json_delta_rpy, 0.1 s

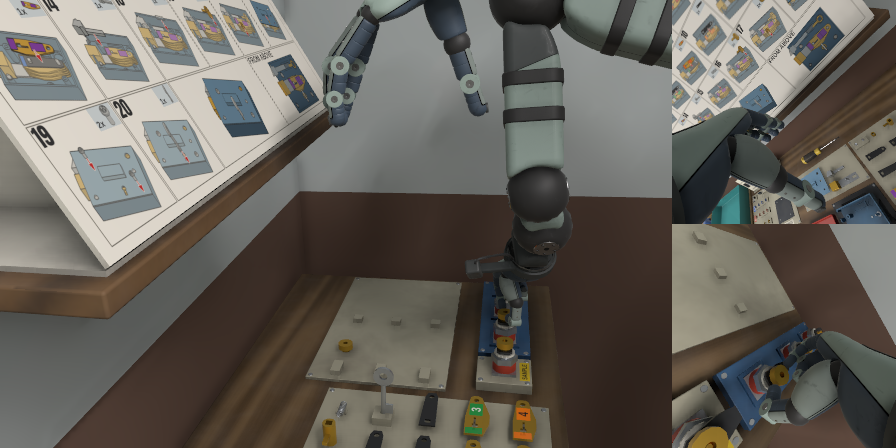R 347 -356 852, 0 1 -100, 10 -99 -1, 16, tips 14 19 90, 14 60 91, 5 37 59, -9 34 53. L 487 22 1233, 0 0 -100, -100 0 0, 81, tips 13 10 103, 18 -89 104, 3 -89 105, -11 -90 102. Base. Camera 494 501 1320, 10 -93 -34, -99 -9 -6

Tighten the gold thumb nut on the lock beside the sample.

{"right": {"position": {"x": 0.1, "y": -0.4, "z": 0.3}, "rotation": {"roll": -0.2, "pitch": 0.0, "yaw": 8.7}, "ring": {"ring_x": 0.0, "ring_y": -0.5, "ring_z": 1.4}}}
